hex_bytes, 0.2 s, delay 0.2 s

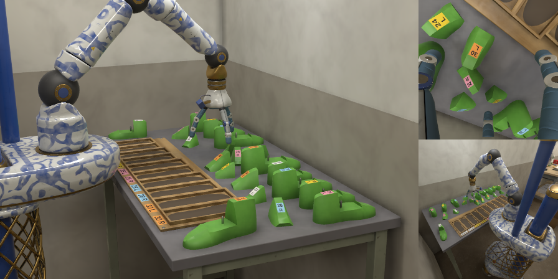R 17 503 1841, -1 100 0, -41 0 91, 142, tips 0 -82 147, 71 41 147, -71 41 147. Base. Camera 1456, 0 27 96, 100 2 0

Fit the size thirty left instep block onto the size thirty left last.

8007FA7F9800800800000800800800800800800800800800800800800
